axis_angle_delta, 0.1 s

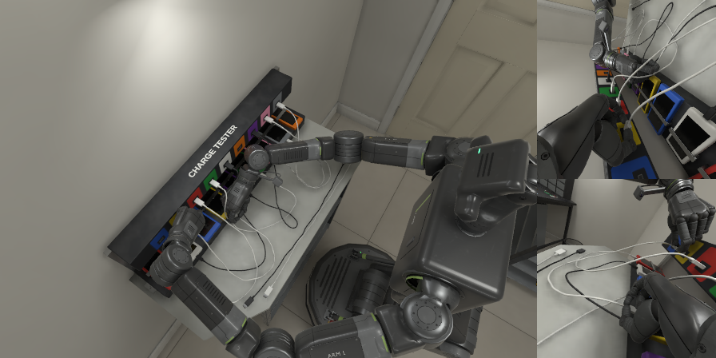R 556 126 54, -8 29 -95, 22 94 27, 0, tips 17 40 107, 19 53 109, 7 45 63, -10 43 56, -22 42 51. L 655 246 187, 68 -14 -72, 20 98 0, 4, tips 19 -34 106, 18 -60 108, 7 -46 62, -10 -43 56, -22 -41 51. Base. Camera 281 422 1049, 22 -42 -88, -89 -45 -1

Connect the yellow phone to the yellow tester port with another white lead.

right position: 0.7 -0.4 0.1; rotation: -0.99 0.13 -0.07 7.1; thumb: 0.5 2.6 -2.1; index: 0.6 -2.5 -2.3; middle: 0.0 -0.1 0.1; ring: 0.0 0.0 0.0; little: 0.1 0.0 0.1
left position: 0.6 -0.1 -0.2; rotation: -0.19 -0.15 0.97 0.3; gripper: 0.0; thumb: 0.1 -2.6 -1.8; index: 0.6 2.6 -1.9; middle: 0.0 0.0 0.0; ring: 0.0 0.0 -0.1; little: 0.0 0.0 0.0
base: 0.0 0.0 0.0
